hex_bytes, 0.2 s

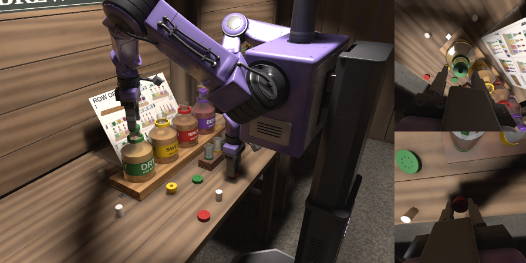R 126 637 902, 0 100 0, 50 0 86, 36. L -215 420 877, -1 100 0, -4 0 100, 56. Base. Camera 671, -1 46 89, 100 1 0

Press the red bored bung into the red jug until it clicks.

8B08416C27FE801828B8A6A479D91E8007FF83C619800800800
